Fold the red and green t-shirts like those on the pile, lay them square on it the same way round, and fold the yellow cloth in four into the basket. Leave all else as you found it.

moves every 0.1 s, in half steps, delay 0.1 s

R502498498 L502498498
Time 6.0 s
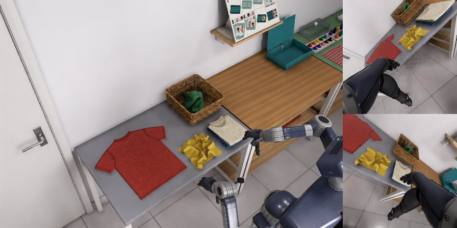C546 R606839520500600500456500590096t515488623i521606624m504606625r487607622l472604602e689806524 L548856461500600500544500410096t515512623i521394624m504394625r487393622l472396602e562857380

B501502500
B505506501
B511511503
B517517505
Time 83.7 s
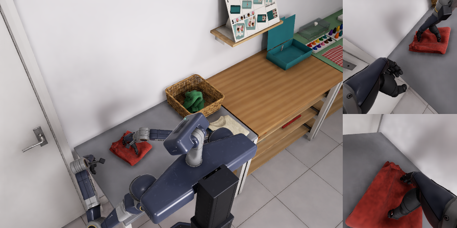C546 R437888555497600498425500566096t516492623i521604624m504607625r488608621l472603603e538847541 L394862501511599502518500402030t515476625i521431625m504431625r488430622l473428609e415848411

R510502488498478500500t499500500i500495501r500499500
R512502490498478498500i500495501m500498500
R512504490498480498500t499500500i500494502
R510504490498480500500
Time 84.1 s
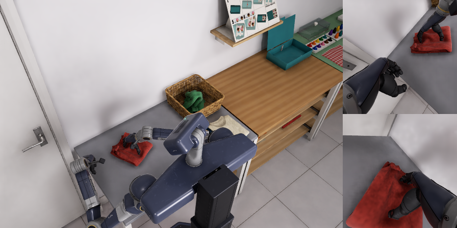C546 R439888553498600497415500553096t516492623i521600625m504606625r488607621l472603603e541848542 L394862501511599502518500402030t515476625i521431625m504431625r488430622l473428609e415848411

R512502488498478500500i500494502
R512504488498478498500
R510504490498482498500m501500501r499500500
R508504492498484498500
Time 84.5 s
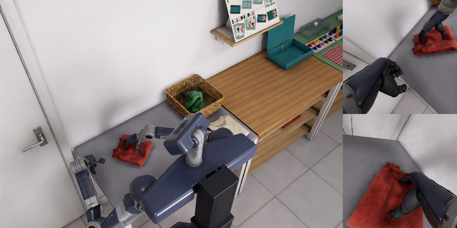C546 R441888551498600497408500540094t515492623i521597626m504605625r488607621l472603603e544848542 L394862501511599502518500402030t515476625i521431625m504431625r488430622l473428609e415848411

R508504492498488498500i500497500
R508504496500492498500i500498500
hold
Rm500500499
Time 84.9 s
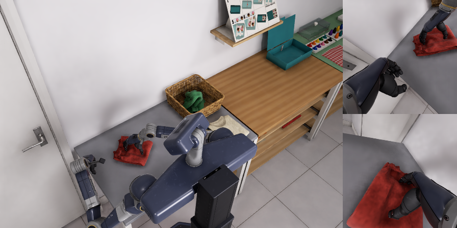C546 R442888550498600497406499533094t515492623i521597626m504606626r487607621l472603603e545848543 L394862501511599502518500402030t515476625i521431625m504431625r488430622l473428609e415848411

R502504498498500498500
hold
Rt501500500m500501500
R504502498r501500501
hold
Ri501497501
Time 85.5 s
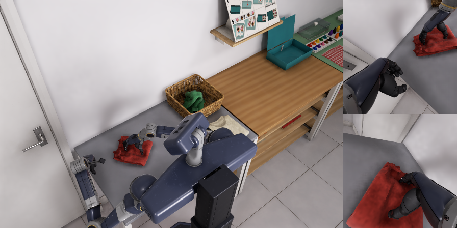C546 R442888550498600496406500533095t516492623i521597626m504606626r488607622l472603603e545848543 L394862501511599502518500402030t515476625i521431625m504431625r488430622l473428609e415848411

hold
Rm500500501
Rr500500499
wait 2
Ri500498500m500501500
hold
Ri500499500
hold
Rm500501499
Ri500498500
hold
Ri500497501
Ri500495502
hold
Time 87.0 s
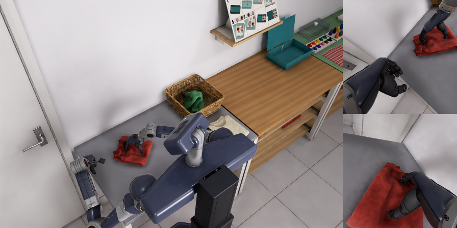C546 R442888550499600496406500533095t516492623i521598626m504607625r488607621l472603603e545848543 L394862501511599502518500402030t515476625i521431625m504431625r488430622l473428609e415848411

Ri500496500
Ri500498500r499500501
Rm499500501
Ri501499500
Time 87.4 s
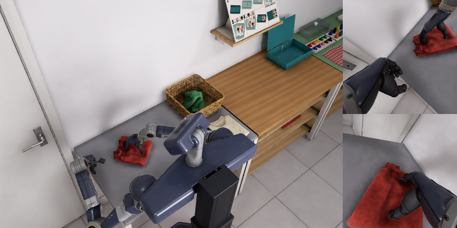C546 R442888550499600496406500533095t516492623i521597626m504606625r487607622l472603603e545848543 L394862501511599502518500402030t515476625i521431625m504431625r488430622l473428609e415848411

Rr500499500
hold
Ri500497501
Rt499500500
hold
hold
hold
Ri500498500m500500499
Rt501500500i500499500r501500499
R504504498
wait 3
Ri501498501m501500501r500500501
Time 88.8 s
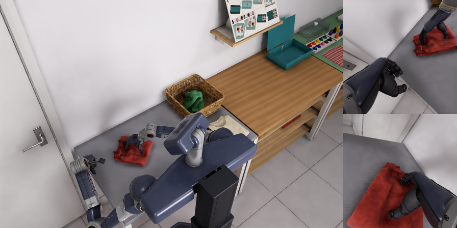C546 R442888550499600496406500533095t516492623i520597626m504607625r488607621l472603603e545848543 L394862501511599502518500402030t515476625i521431625m504431625r488430622l473428609e415848411

hold
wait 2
Ri500499500
Ri500500499
Rr499499500
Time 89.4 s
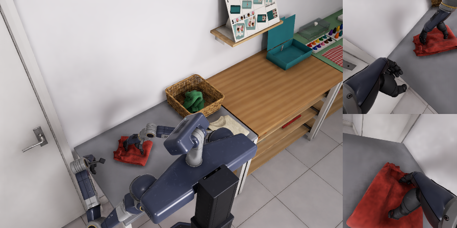C546 R442888550498600496406500533095t516492623i521598626m504607625r488607622l472603603e545848543 L394862501511599502518500402030t515476625i521431625m504431625r488430622l473428609e415848411

Ri500501500
Ri500498501m499500500
Ri500498501
hold
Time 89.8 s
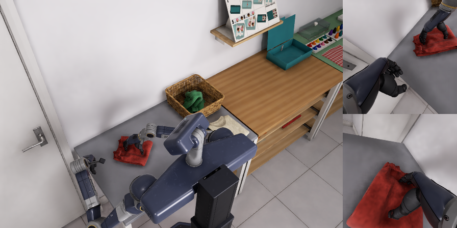C546 R442888550498600496406500533095t516492623i521598626m504606625r487607622l472603603e545848543 L394862501511599502518500402030t515476625i521431625m504431625r488430622l473428609e415848411

Ri500499500m500499500
hold
Ri501500500
hold
hold
Rr501500500
Ri500499500
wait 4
Rt499500500
Ri500498500
Rr499500500
Ri500498501m501499501
Ri500496502
Ri500496501
Rt501500500i500497500
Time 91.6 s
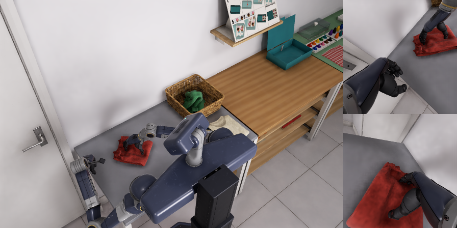C546 R442888550498600496406500533095t515492623i521597627m504606626r487607622l472603603e545848543 L394862501511599502518500402030t515476625i521431625m504431625r488430622l473428609e415848411

Ri500500499
Rt500498501i500504499
Rt500497500i500506498
Ri500508497m500500499r501500500
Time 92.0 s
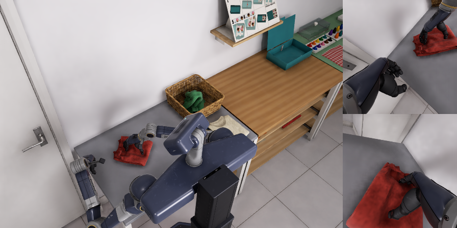C546 R442888550498600496406500533096t515490623i521595627m504606626r487607622l472603603e545848543 L394862501511599502518500402030t515476625i521431625m504431625r488430622l473428609e415848411

Rt500499499i501509497
Ri501510497
Ri501510496
Ri500509496
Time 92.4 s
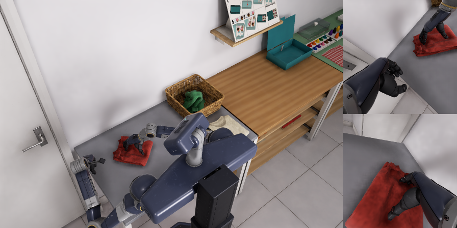C546 R442888550499600496406500533096t515488622i521602625m504607625r488607621l472603603e545848543 L394862501511599502518500402030t515476625i521431625m504431625r488430622l473428609e415848411

Ri500507497
Ri500507497
R502502498500498498500m499499501
R504504496500494498500r500500501
R506504494498490500500
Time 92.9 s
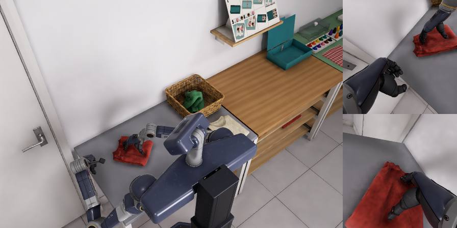C546 R442888550499600497405500531096t515488622i521607624m503607625r488607622l472603603e545848543 L394862501511599502518500402030t515476625i521431625m504431625r488430622l473428609e415848411

R508504490498484500500r499500500
R510502488498478498500t499498500m501498501
R512502488498476498500t499496499i501500500
R514504489500474498500t499494498i500499501r500499500
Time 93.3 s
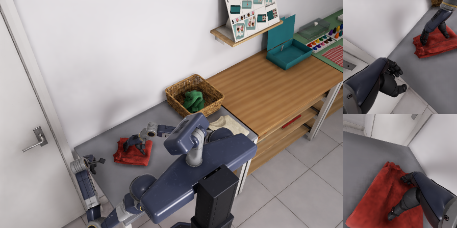C546 R444888548499600496401500515096t515485622i521606624m503607625r487607622l472603603e547848543 L394862501511599502518500402030t515476625i521431625m504431625r488430622l473428609e415848411

R515504487500472498500t499495497m501497500
R513502484498472498500t500501500
R513502486498474498500t501505502m502498500
R514502489498474498500r501500500
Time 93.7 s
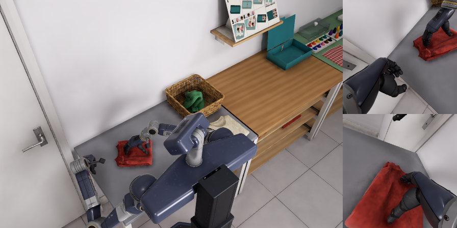C546 R446888545500600496400500496096t515486622i521606624m504606625r487607622l472603603e548847544 L394862501511599502518500402030t515476625i521431625m504431625r488430622l473428609e415848411

R514502489498474498500
R513504486500472498500
R513502486500472498500m501499501
R515502487500474498500
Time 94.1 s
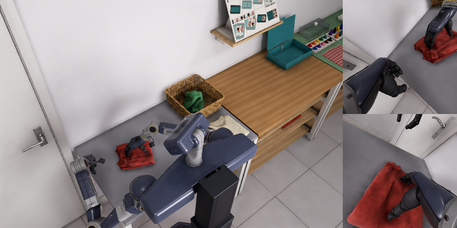C546 R448888543501600496402500478096t515487623i521606624m504606625r488607622l472603603e549846544 L394862501511599502518500402030t515476625i521431625m504431625r488430622l473428609e415848411

R515502487500474498500
R515502487498472498500r499500500
R513502486498472498500
R513502486500474498500m500498500
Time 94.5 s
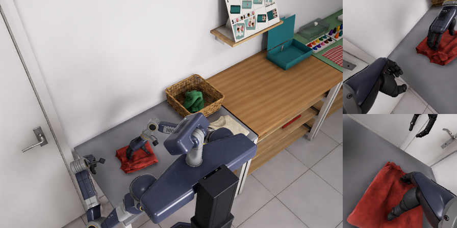C546 R450888540501600496408499460096t515487623i521606624m504606626r488607622l472603603e548846545 L394862501511599502518500402030t515476625i521431625m504431625r488430622l473428609e415848411

R513502486500474498500
R513502486500472498500
R514502489500472498500
R514502489500472498500
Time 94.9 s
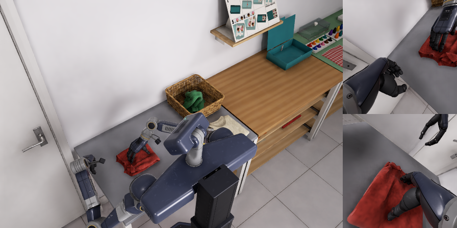C546 R452888538502600496418500443096t515487623i521606624m504606625r487607622l472603603e546845545 L394862501511599502518500402030t515476625i521431625m504431625r488430622l473428609e415848411

R513502486500474498500m501499501
R513502486500474498500
R512502488500472498500
R513502486500472498500
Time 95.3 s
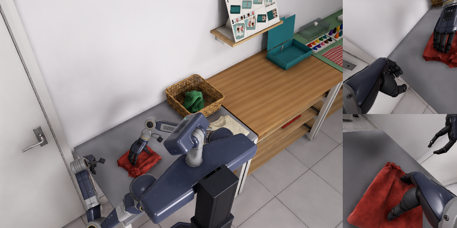C546 R454888535503600497431499428096t515487623i521606624m504606626r487607622l472603603e544844545 L394862501511599502518500402030t515476625i521431625m504431625r488430622l473428609e415848411

R515502487500474498500m500499500
R515502487500474498500
R514502489500472500500m501500500
R512502488500472500500
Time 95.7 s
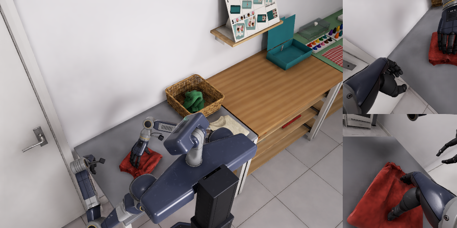C546 R457888533503600497446499416096t515487623i521606624m504606625r487607622l472603603e541843546 L394862501511599502518500402030t515476625i521431625m504431625r488430622l473428609e415848411

R512500488502472498500t500501500
R513500486502474498500
R513502486500474498500
R512502488500472500500r501500500
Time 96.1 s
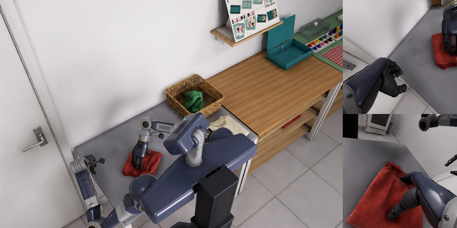C546 R459888530504600498464499407096t516487622i521606624m504606625r487607622l472603603e538841546 L394862501511599502518500402030t515476625i521431625m504431625r488430622l473428609e415848411

R514502489500472500500
R514502489500474498500
R512500488502474498500
R512502488502474500500t499501500
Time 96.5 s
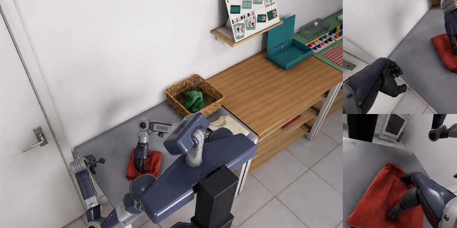C546 R461888528504600498483499402096t516487622i521606624m504606625r488607622l472603603e535840546 L394862501511599502518500402030t515476625i521431625m504431625r488430622l473428609e415848411

R513502486500472500500
R513502486500472500500t499502500m500500501r499500500
R512502488502474500500t499500500
R514500489502474500500t500498499
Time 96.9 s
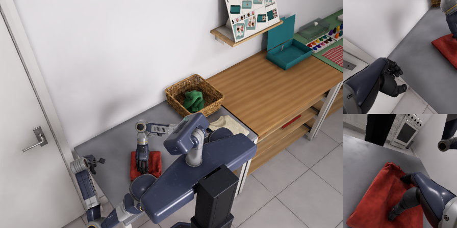C546 R463888525504600499502499400096t514488622i521606624m504607626r487607621l472603603e532839545 L394862501511599502518500402030t515476625i521431625m504431625r488430622l473428609e415848411

R515502487502474498500t500496498
R512502488502474498500m500499500
R512502488500472500500t500501501
R512502488500472500500t501503502
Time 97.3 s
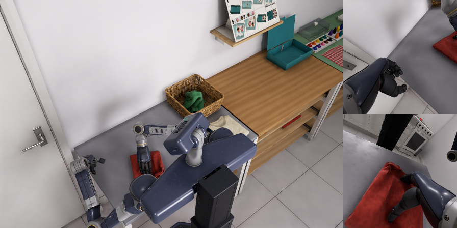C546 R465888523504600499525498403096t515485621i521606624m504606626r487607622l472603603e529838544 L394862501511599502518500402030t515476625i521431625m504431625r488430622l473428609e415848411

R514502489502474500500t501503502
R514500489502474500500m500500499
R512502488502472500500t500502501r501500500
R512502488502474500500t500502501
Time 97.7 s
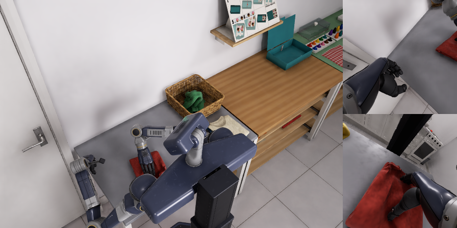C546 R467888521504600500541499409096t516487622i521606624m504606625r487607622l472603603e526837544 L394862501511599502518500402030t515476625i521431625m504431625r488430622l473428609e415848411

R510500490500478500500m501500500
R508500492500484500500
R506502496502490500500t499502500m501500501
hold
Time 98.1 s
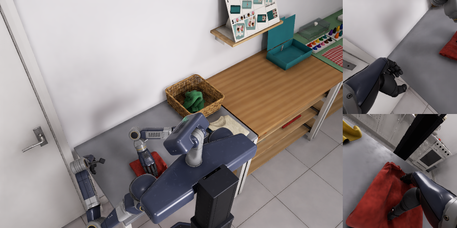C546 R469888519504600501552499414096t516488623i521606624m504606625r488607621l472603603e525837543 L394862501511599502518500402030t515476625i521431625m504431625r488430622l473428609e415848411

R504500498m500500501
Rt499500499
Rt499498498r499499500
Rt499496498
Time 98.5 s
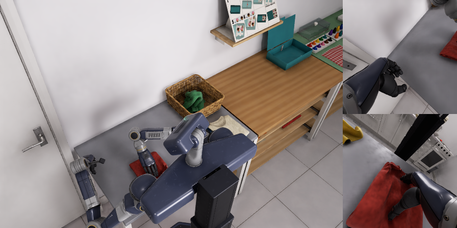C546 R469888519504600501552499415096t515487621i521606624m504606625r488607621l472603603e525837543 L394862501511599502518500402030t515476625i521431625m504431625r488430622l473428609e415848411

hold
R502502500t500499501
Rt501501502
Rt501502502m500501500r500500501
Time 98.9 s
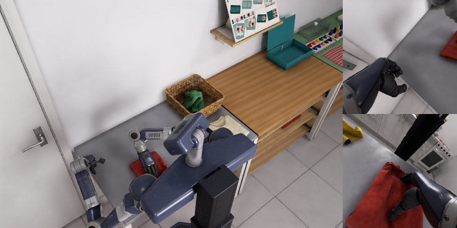C546 R469888519504600501552499415096t514485622i521606624m504606625r487606621l472603603e525837543 L394862501511599502518500402030t515476625i521431625m504431625r488430622l473428609e415848411

Rt501503501
hold
Rt500502501
hold
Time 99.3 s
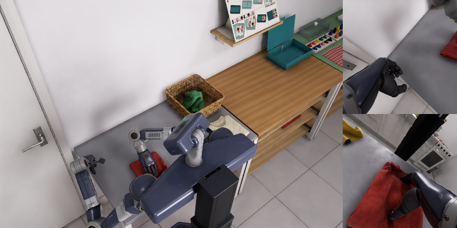C546 R469888519504600501552499415096t515487623i521606624m504606625r487607622l472603603e524837543 L394862501511599502518500402030t515476625i521431625m504431625r488430622l473428609e415848411

hold
Rr500500499
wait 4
Rm501500500
hold
hold
hold
Rr500500501
hold
hold
Rr500499500
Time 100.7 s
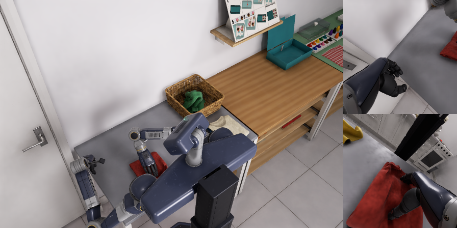C546 R469888519504600501552499415096t515488623i521606624m504606626r488607622l472603603e525837543 L394862501511599502518500402030t515476625i521431625m504431625r488430622l473428609e415848411

hold
hold
Rm500501500
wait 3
Rm500500501
hold
hold
Rt500501500
Rm500500499
hold
Rt500502500
hold
Rr499500499
Rt500503500m500500501
hold
hold
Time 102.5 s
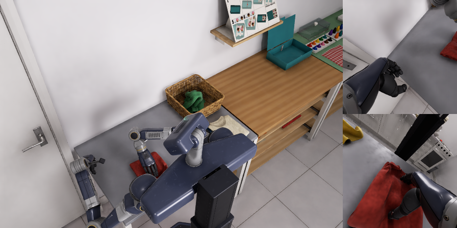C546 R469888519504600501552499415096t516491623i521606624m504607625r487607621l472603603e525837543 L394862501511599502518500402030t515476625i521431625m504431625r488430622l473428609e415848411

Rt500502501r500500501
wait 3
Rt500501500
hold
Rr501499500
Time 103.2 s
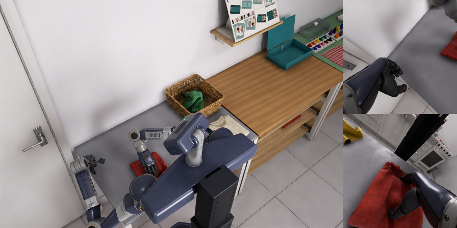C546 R469888519504600501552499415096t516492623i521606624m504606625r488607622l472603603e525837543 L394862501511599502518500402030t515476625i521431625m504431625r488430622l473428609e415848411

Rm500499500
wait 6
Rr499500500
hold
hold
Rm500500501
hold
hold
hold
hold
hold
Rr501500500
hold
hold
Rm500500499
hold
Rr500500501
hold
Rm500499501
hold
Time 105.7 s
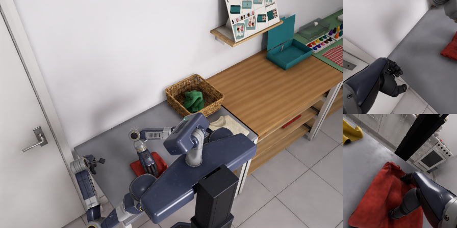C546 R469888519504600501552499415096t516491623i521606624m504606625r487607622l472603603e525837543 L394862501511599502518500402030t515476625i521431625m504431625r488430622l473428609e415848411

Rr499500500
Rr499500499
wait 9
Rr501500500
hold
hold
Rr500499501
hold
hold
hold
hold
hold
hold
Rr499500499
hold
hold
hold
hold
hold
Rr500500501
hold
hold
hold
hold
hold
Rr501499500
hold
hold
hold
hold
hold
hold
Rr499500499
hold
hold
hold
